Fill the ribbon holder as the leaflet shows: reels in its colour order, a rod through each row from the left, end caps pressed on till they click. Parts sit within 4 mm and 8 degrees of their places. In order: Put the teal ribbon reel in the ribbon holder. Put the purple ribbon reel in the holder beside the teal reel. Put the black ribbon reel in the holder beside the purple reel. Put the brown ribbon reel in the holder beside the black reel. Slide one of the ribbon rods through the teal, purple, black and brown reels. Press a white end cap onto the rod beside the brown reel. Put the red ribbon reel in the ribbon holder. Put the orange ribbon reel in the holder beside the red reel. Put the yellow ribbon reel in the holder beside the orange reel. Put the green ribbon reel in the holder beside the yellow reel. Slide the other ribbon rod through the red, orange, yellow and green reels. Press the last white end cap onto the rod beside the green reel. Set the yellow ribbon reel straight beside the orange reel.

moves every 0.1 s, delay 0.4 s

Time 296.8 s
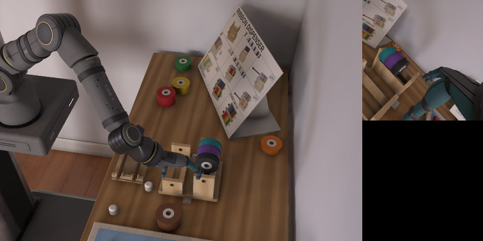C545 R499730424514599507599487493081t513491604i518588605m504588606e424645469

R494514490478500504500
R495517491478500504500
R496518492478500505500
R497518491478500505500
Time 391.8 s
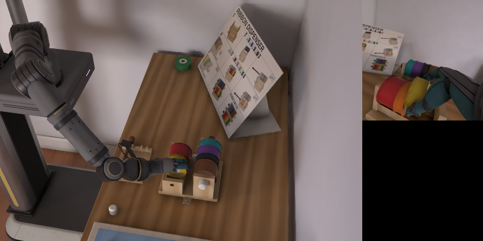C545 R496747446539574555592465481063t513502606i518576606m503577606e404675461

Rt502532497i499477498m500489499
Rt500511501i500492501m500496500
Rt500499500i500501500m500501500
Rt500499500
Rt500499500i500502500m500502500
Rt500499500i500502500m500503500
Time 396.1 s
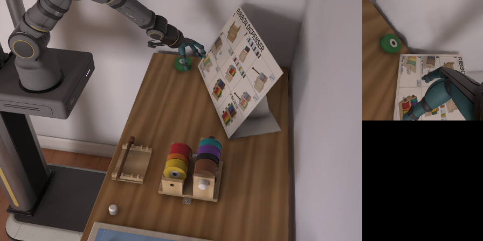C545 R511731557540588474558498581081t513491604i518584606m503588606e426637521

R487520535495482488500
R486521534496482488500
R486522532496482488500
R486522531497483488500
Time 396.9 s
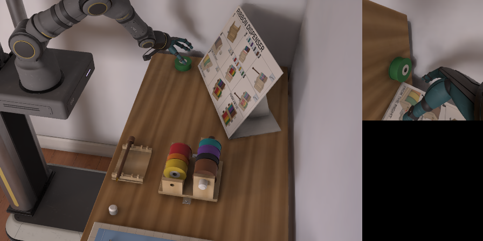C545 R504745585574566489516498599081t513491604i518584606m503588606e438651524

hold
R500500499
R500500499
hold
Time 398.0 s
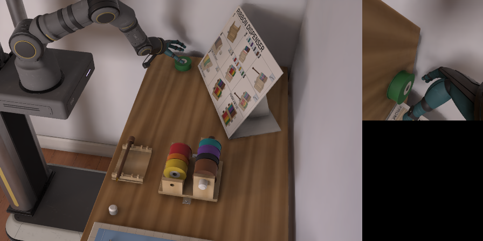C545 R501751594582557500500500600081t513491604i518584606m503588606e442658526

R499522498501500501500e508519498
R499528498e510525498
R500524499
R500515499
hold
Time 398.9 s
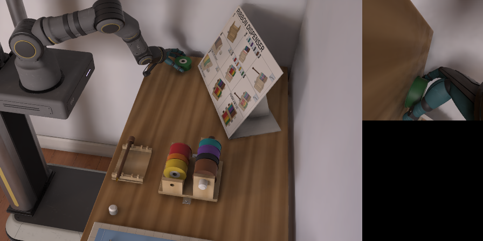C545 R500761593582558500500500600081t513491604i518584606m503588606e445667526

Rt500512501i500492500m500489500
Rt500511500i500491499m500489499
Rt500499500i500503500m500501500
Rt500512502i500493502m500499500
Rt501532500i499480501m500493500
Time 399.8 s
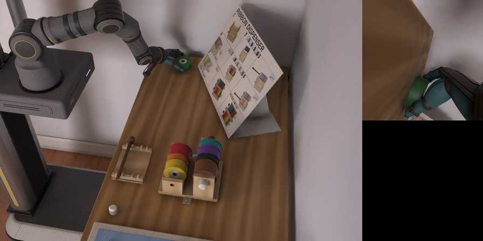C545 R500761593582558500500499600066t513501606i518579607m503579605e445667526

R493464469508506505500m500485498
R490466454513509507500i499471497e484472453
R488469443515511509500e480476446
R488470440516512509500e474478443
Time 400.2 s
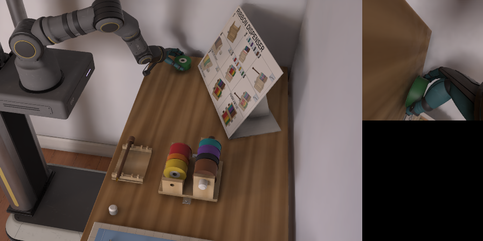C545 R500758592581558500501499600063t513502606i518577606m504577605e445666525

R487471440516512509500
R487471440517512509500
R487471440517512509500
R488471440517512509500
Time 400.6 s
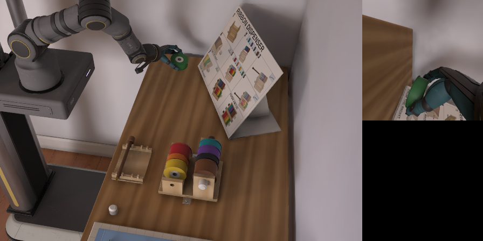C545 R496746575576565500513484598063t513502606i518577606m504577605e439655511

R488472440516512509500e445488458
R488472440516512509500e440493459
R488473439517512510500
R489474439517512510500
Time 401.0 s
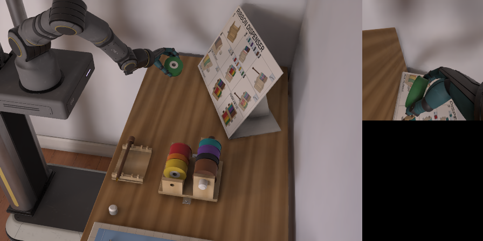C545 R491735554568573504531467589063t513502606i518577606m504577605e426647492

R492477438518512510500e433523463
R495480436517513509500e442521475
R498486434517513509500e462502495
R499490435516513509500e484483512
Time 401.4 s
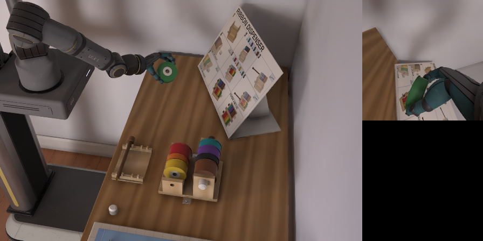C545 R486725532559580510548455575063t513502606i518577606m504577605e404643477

R500495437517512510500e500479516
R503498437517512510500e507487510
R506503436517512510500e512499502
R508507435517513510500e514507495
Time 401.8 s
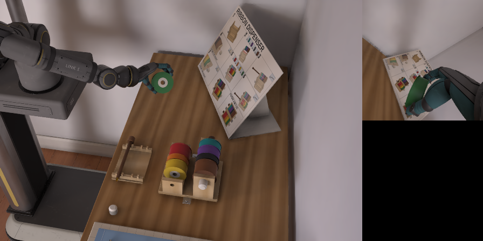C545 R484719509552583519565447555063t513502606i518577606m504577605e383648468

R510511435517513510500e517514490
R512514436516513510500e520519487
R514516436516513510500e522525486
R514517436516513509500
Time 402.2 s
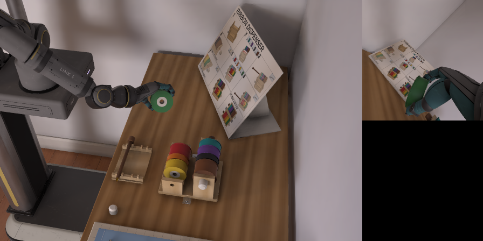C545 R485719486545584529578447533063t513502606i518577606m504577605e385643472

R514517436516513509500
R513517439515512509500
R512514448513511508500
R509511460510509506500
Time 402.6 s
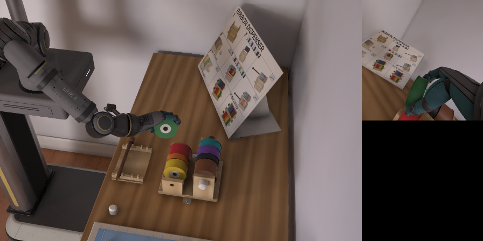C545 R489724462540582541588453509063t513502606i518577606m504577605e392650467

R506506477
hold
R502500499500501500500
R501499500
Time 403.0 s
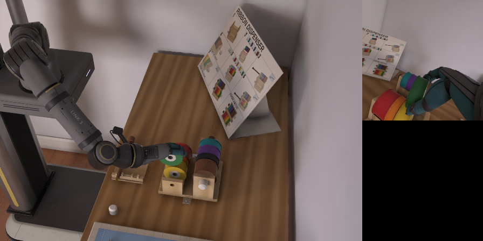C545 R493730441537578550592464488063t513502606i518577606m504577605e402662464

hold
R500502500
R501513502499501500500
R502527504498502500500e499514495
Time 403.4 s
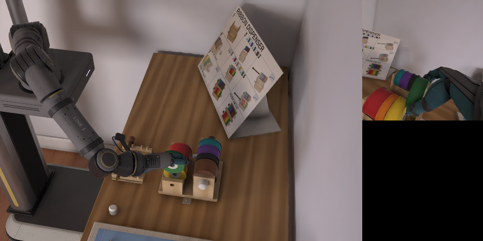C545 R494731437537577552593466484063t513502606i518577606m504577605e405666463

R502537504e500522494
R501541502
R501537501
R501530501
R500518500
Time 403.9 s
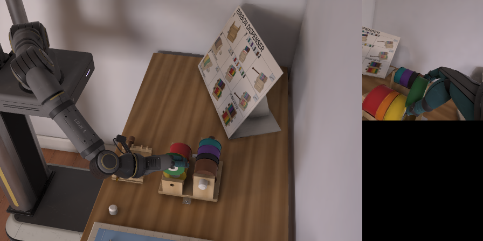C545 R494735438538578550592466483063t513502606i518577606m504577605e405668462

hold
hold
hold
hold
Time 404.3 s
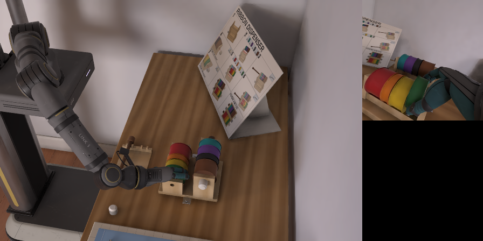C545 R495749438538578550592466483063t513502606i518577606m504577605e406678461

hold
hold
R500499501
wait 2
R501500501
hold
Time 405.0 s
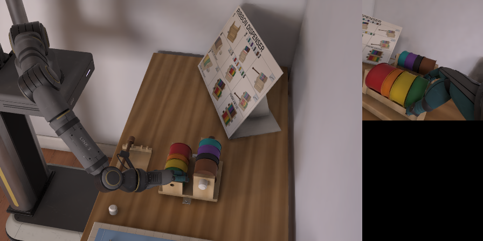C545 R495751438538578550592466483063t513502606i518577606m504577605e407680461

hold
Rt501523499i500485500m500493500
Rt499500500i500499500m500499500
Rt500499500i500501500m500501500
Rt500499500i500502500m500502500
Rt500500501i500502500m500502500
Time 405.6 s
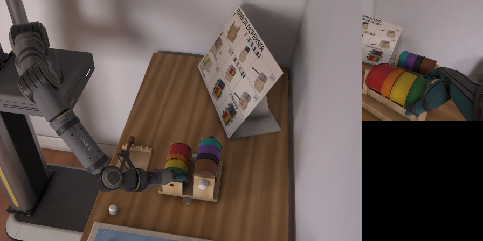C545 R495751438538578550592466483063t513502606i518577606m504577605e407679461

Rt500499500i500503500m500503500
Rt500494499i500506500m500509500
Rt500493498i500506499
Rt500493498i500504499
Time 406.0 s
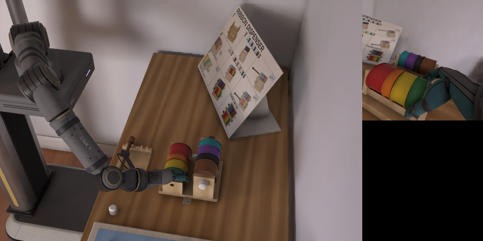C545 R495751438538578550592466483068t513499605i518579606m504579605e407679461

Rt500496499i500502499
Rt500499500
Ri500501500
hold
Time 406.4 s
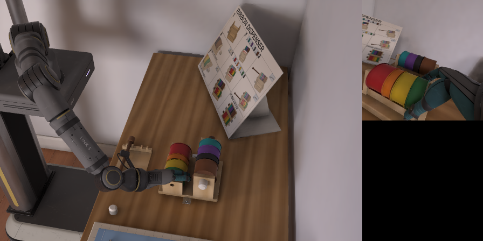C545 R495751438538578550592466483079t513494605i518585605m504587605e407679461

hold
hold
Rt500499500
R500492500
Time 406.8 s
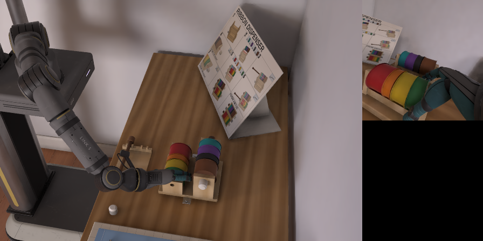C545 R495751438538578550592466483081t513491604i518588605m504588605e407679461

R500479500
R494465503498500499500
R485459509494500499500e476455502
R473461517490500498500
R462468525486500497500
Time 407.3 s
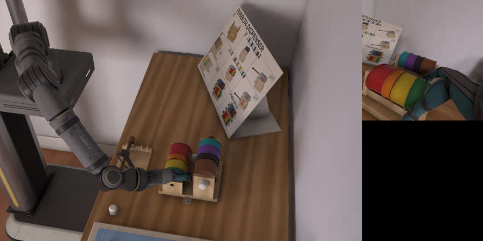C545 R495749438538578550592466483081t512490604i518588605m504588605e407679461

R455475530483500497500
R452480532481501497500e446457519
R461486527485500498500e456470518
R477492516492500499500
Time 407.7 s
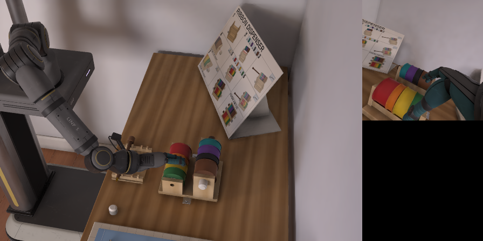C545 R488735442540581542591462485081t512490603i518588605m504588605e399664462

R492498506497499500500
R500500501
hold
hold
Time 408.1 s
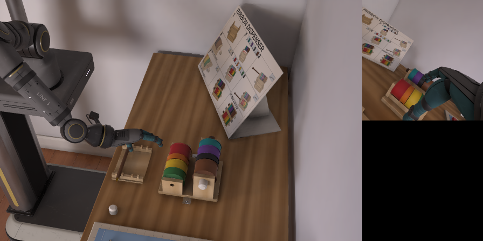C545 R473729452544587524590457493081t512490603i518588605m504588605e380648468

R484499511495502503500t500506501i500494501m500494500
R470500521489503506500t500512501i500489501m500489500
R464508525487505511500t500512501i500488500m500488500
R472517522489505515500t500509500i500490499m500488500e486485517
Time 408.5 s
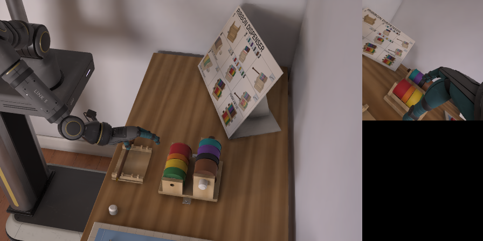C545 R472729452544587523590457494081t512490603i518588605m504588605e378646469

R483526515493506518500t500505499i500490500m500488500e495495505
R490530511496507519500t500503498i500488500m500488500e507499499
R494532509498507519500t500508499i500488500m500488500
R495532509499506519500t500511500i500495500m500495500
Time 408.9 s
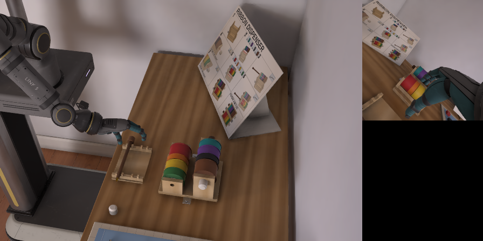C545 R462730459537593510593464494062t512502606i518575606m504577605e373640475

R497526507498505516500t500512500i500496500m500496500
R498518504498505512500t501509499i500492498m500496499
R499509502498503507500t501500500i500498500m500498500
Rt501500500
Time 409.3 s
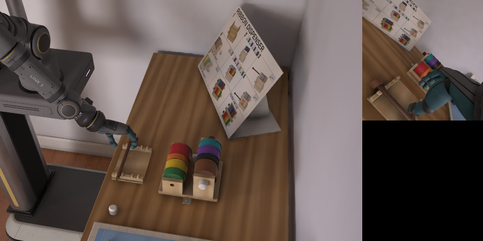C545 R457741463514599503598486488041t513509604i518562605m504562605e375639476

Rt501514497i499493498m500496499
Rt499501500i500502500m500501500
Rt499499500m500501500
R501502500
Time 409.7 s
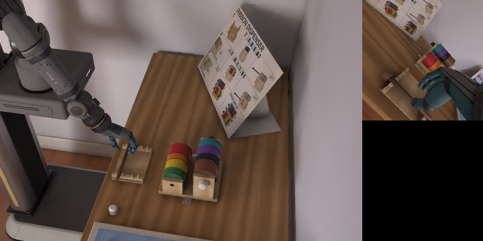C545 R455748464501600500599499483028t513517604i518557605m504559605e389635480

R501510500
R501520500
R500525499
R500523499
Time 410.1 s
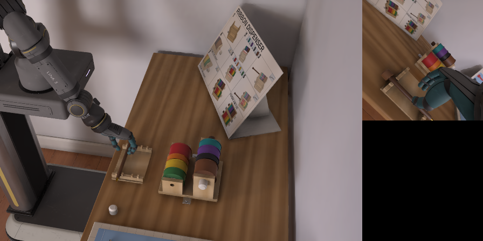C545 R455748464500600500599500483026t513520604i518559605m504559605e390635481

R500514499
R500506500
R500501500500501501500
R500500500
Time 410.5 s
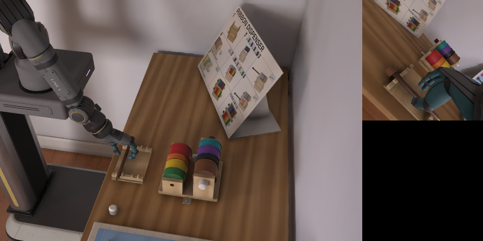C545 R456755464500600500599500483028t513519604i518560605m504559605e395638479

hold
Rt500502500i500498500m500498500
Rt500504500i500495500m500496500
R500499501500499499500m500496500
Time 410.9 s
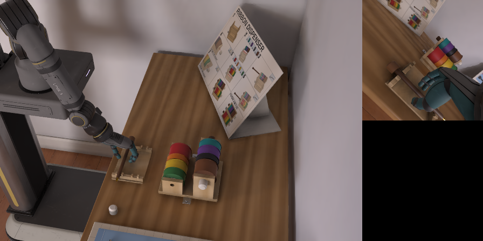C545 R455758464500600500598500482028t513519604i518560605m504559605e398640477

Rt500503500i500495500m500496500
Rt500503500i500495500m500496500
Ri500495500m500496500
Rt500503500i500495500m500496500
Rt500503500i500495500m500496500
